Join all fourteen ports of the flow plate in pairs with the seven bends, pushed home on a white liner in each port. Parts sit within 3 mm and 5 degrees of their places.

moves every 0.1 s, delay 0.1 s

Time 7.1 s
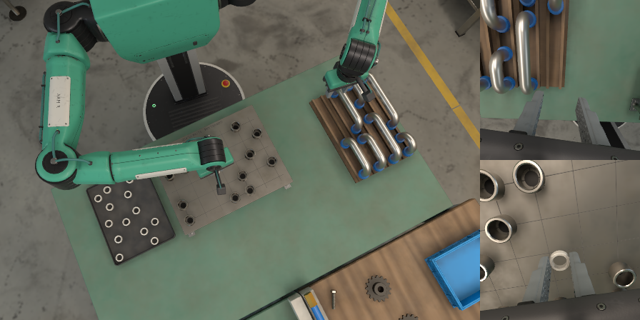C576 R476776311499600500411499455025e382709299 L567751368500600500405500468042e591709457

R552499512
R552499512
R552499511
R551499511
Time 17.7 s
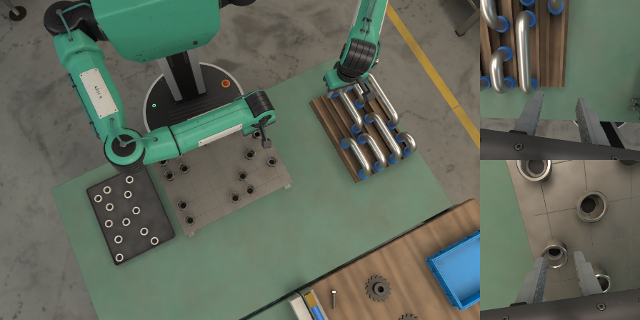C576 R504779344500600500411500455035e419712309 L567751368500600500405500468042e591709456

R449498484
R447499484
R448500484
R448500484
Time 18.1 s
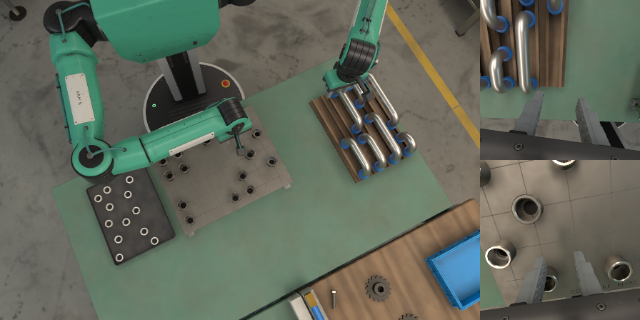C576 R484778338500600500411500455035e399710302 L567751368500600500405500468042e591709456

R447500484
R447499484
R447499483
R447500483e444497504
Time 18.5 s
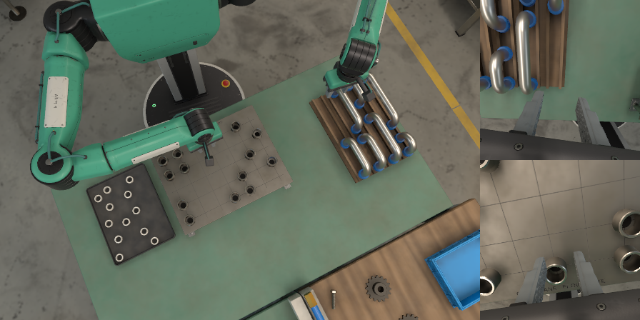C576 R462778330500600500411500455035e375710299 L567751368500600500405500468042e591709457

R447500484e445496508
R448500484e444497511 Le500501497
R448499484
R447500484
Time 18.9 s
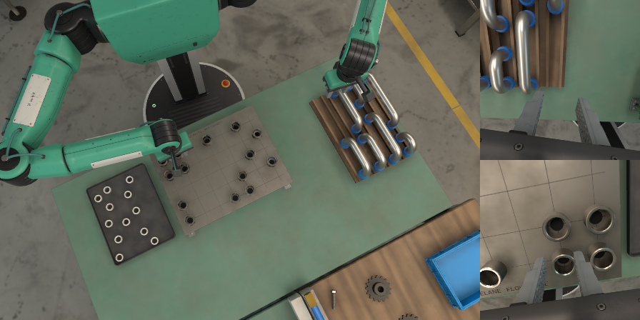C576 R439778322500600500411500455035e349709302 L567751368500600500405500468042e591710457

R447502485
R449503484
R452513485e457503525
R456523486e463507524 Le500499497
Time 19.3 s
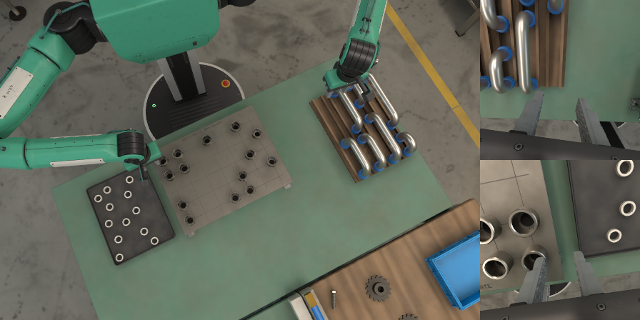C576 R417779315500600500411500455035e324710312 L567751368500600500405500468042e591710457

R460530488
R464532490
R474524492500500500500
R483516496
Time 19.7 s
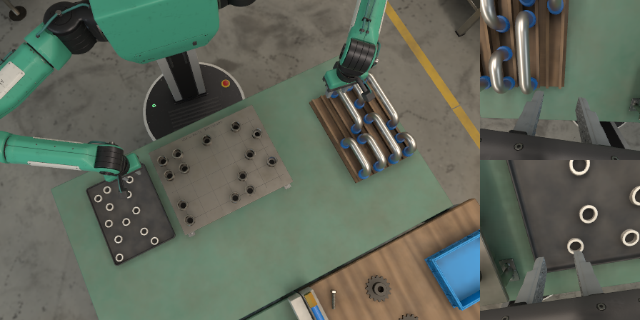C576 R399791309500600500411500455035e310714322 L567751368500600500405500468042e591710457

R492507498
hold
hold
hold
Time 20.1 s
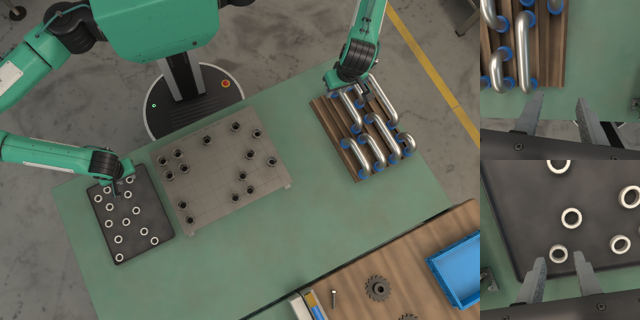C576 R395796307500600500411500455035e307715325 L567751368500600500405500468042e591709457

hold
R500504501
R500509501
R500510501
R500508501
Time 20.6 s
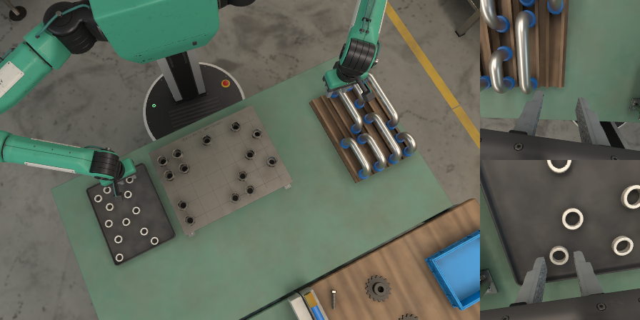C576 R395798307500600500411500455035e307716324 L567751368500600500405500468042e591709457

R499505501
hold
hold
R500499501500500500484
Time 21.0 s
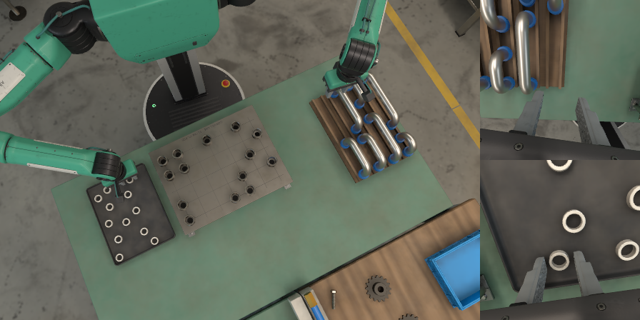C576 R395800307500600500411500455035e308717324 L567751368500600500405500468042e591709457

hold
hold
hold
R499498501
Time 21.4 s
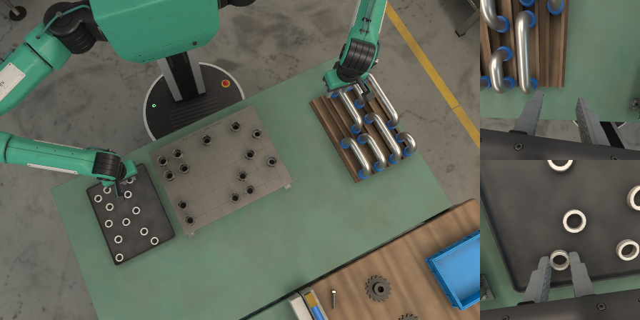C576 R395800307500600500411500455024e308717324 L567751368500600500405500468042e591709457

R501491501500500500494
R504482501
R516472503
R528464506e521485481
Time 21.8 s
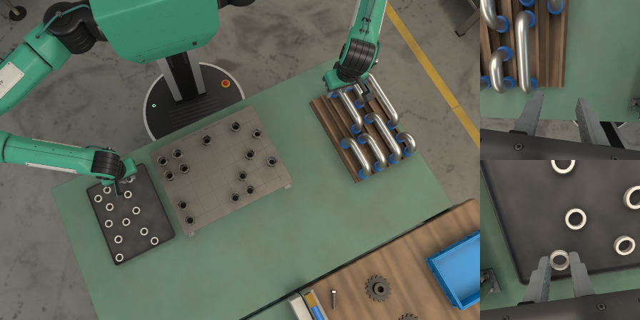C576 R397795308500600500411500455024e308716324 L567751368500600500405500468042e591709457

R538463507
R543466508
R547475509
R550483509e549491473
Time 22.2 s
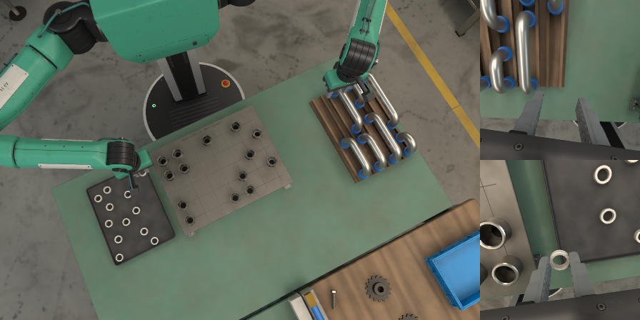C576 R414780311500600500411500455024e320710314 L567751368500600500405500468042e591709456

R553491510
R554496510
R554499510
R554500510
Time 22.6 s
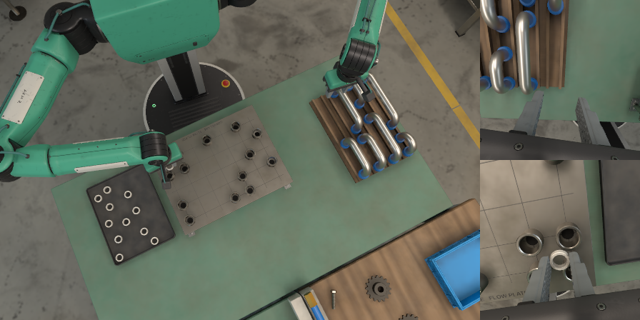C576 R438777315499600500411499455024e344708303 L567751368500600500405500468042e591710456

R554500511e559499490
R554500511e558499494 Le501497498
R554499510
R553499510
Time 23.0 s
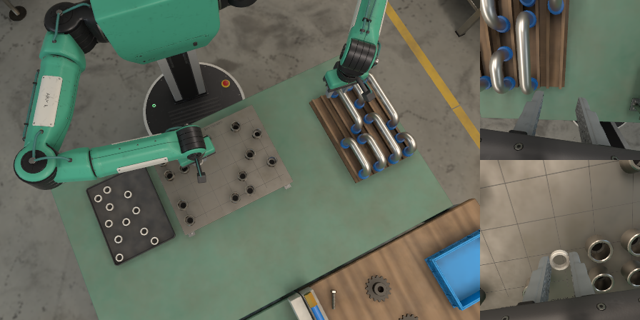C576 R462777320499600501411500455024e370708299 L567750368500600500405500468042e591710456

R552500510
R553499510499500499500
R553500509
R549500509
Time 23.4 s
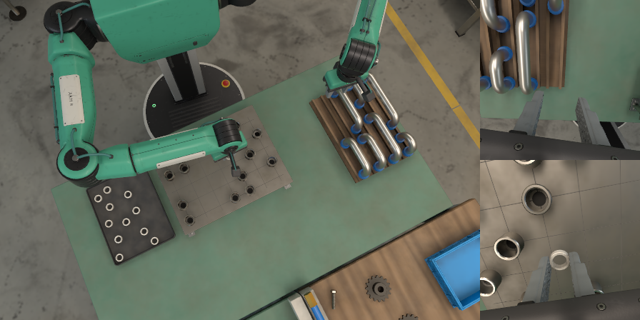C576 R486777324499600500411499455024e394709301 L567751368500600500405500468042e591709457

R536502507
R522503504
R509502501
R501500500
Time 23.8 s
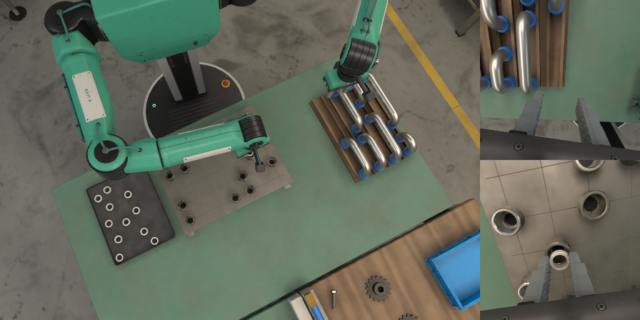C576 R501778327500600500411500455024e410711306 L567751368500600500405500468042e591709456

hold
hold
R499502501
R499505501
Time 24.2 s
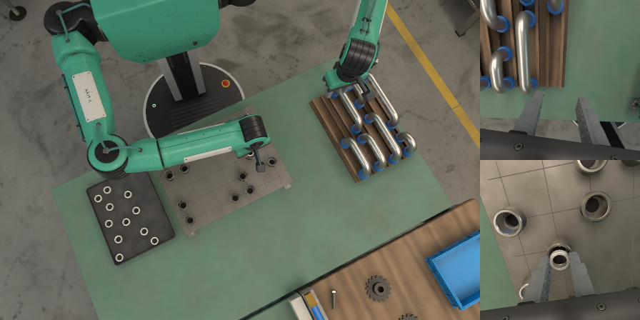C576 R501778327500600500411500455024e411711306 L567751368500600500405500468042e591709456

R498506501
R498505501
R498503501
R499501501500500500511
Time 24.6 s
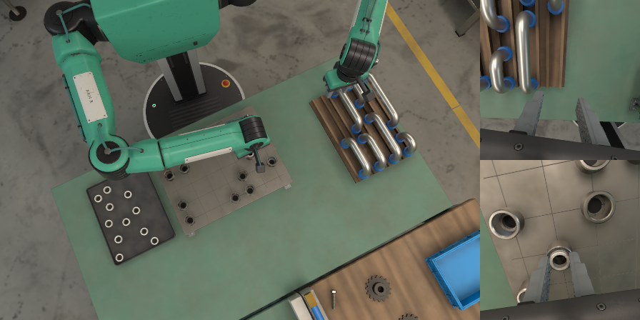C576 R501781327500600500411500455024e411713306 L567751368500600500405500468042e591709456

hold
hold
hold
R498498500
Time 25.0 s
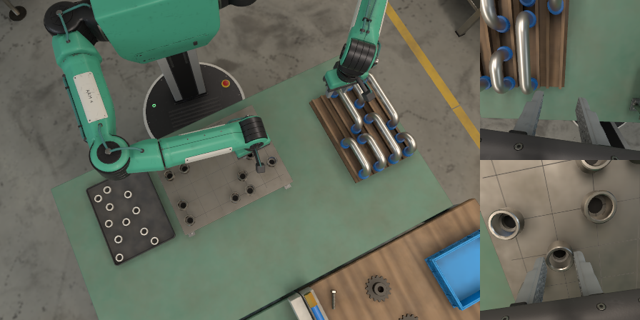C576 R501781327500600500411500455035e411713306 L567751368500600500405500468042e591709456

R494493496
R488489491
R476491482
R465495472
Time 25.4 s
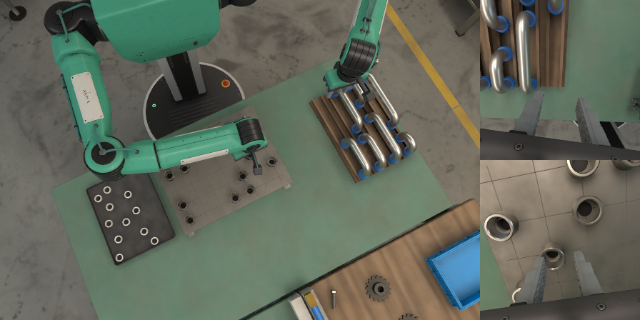C576 R498779324500600500411500455035e408712305 L567751368500600500405500468042e591709456

R459497466
R458499465
R458500465
R458499465
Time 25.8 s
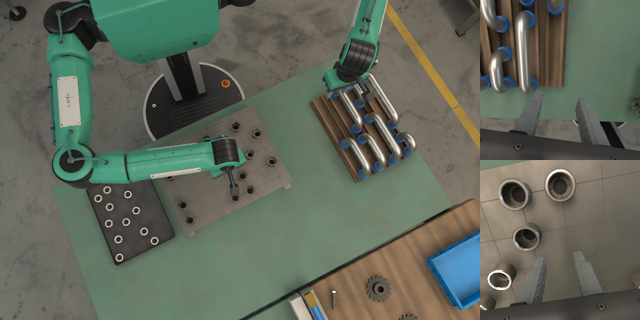C576 R480778309500600500411500455035e391711300 L567751368500600500405500468042e591709456

R458499466e461498497
R458499466e463497499 Le500500498
R458500466e465497501
R458500465
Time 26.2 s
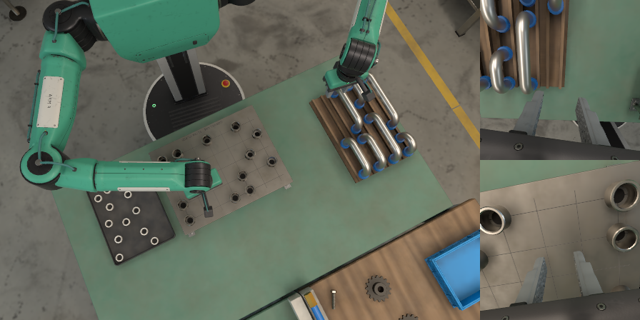C576 R462778293500600500411500455035e372710299 L567751368500600500405500468042e591708457

R458498464
R457500465
R458501466
R459505467
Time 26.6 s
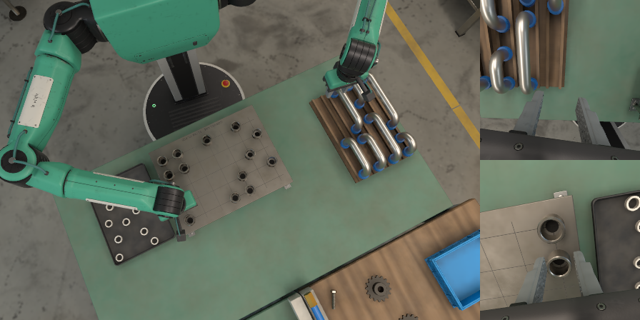C576 R444778277500600500411500455035e356710300 L567751368500600500405500468042e591709457

R461515468
R464524470500500500500
R467530473
R470531477
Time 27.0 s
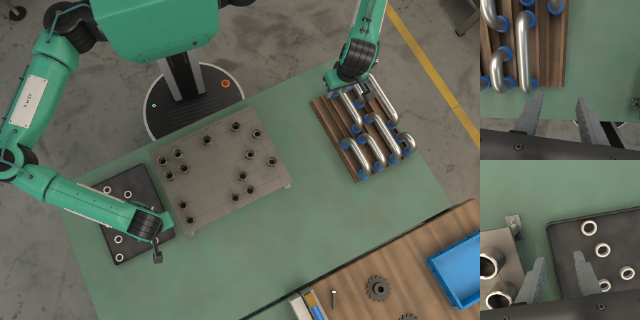C576 R428786263500600500411500455035e346713303 L567751368500600500405500468042e591709457

R478524483
R486514489
R494506496
R498501500
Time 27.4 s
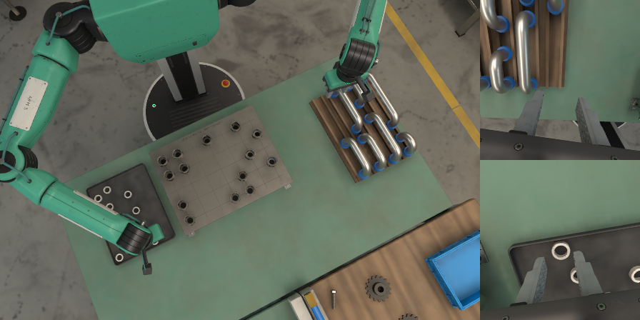C576 R420796256500600500411500455035e343719304 L567751368500600500405500468042e591709457

R499499501500500500500
hold
R499500500
R500504500
R499508500
R499509500
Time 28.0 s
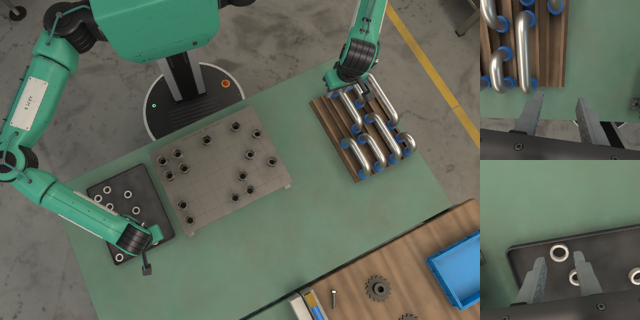C576 R420797255500600500411500455035e343719304 L567751368500600500405500468042e591709457

R499508500
hold
R499501501
R499500501500500500484
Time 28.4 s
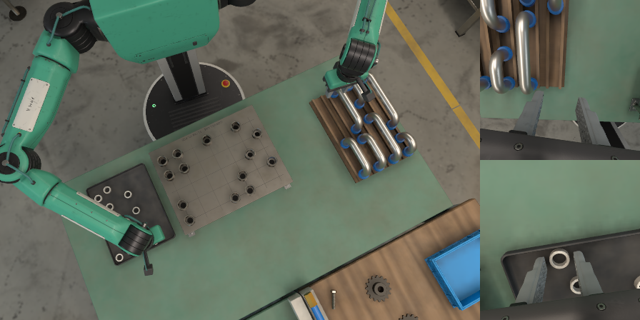C576 R420800255500600500411500455035e344721304 L567751368500600500405500468042e591709457

hold
hold
hold
R499498501e504496498
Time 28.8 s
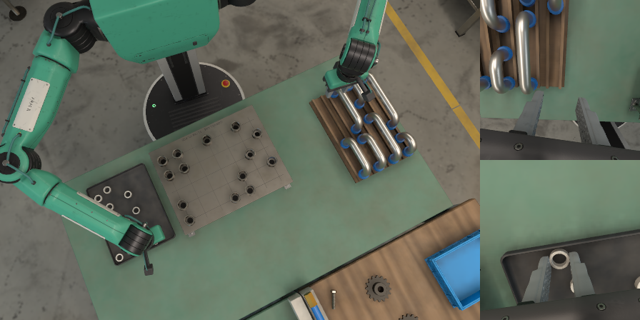C576 R420800255500600500411500455024e344721304 L567751368500600500405500468042e591709457

R500491502500500500494e502494499
R502482505e499492500
R508472514
R516466524
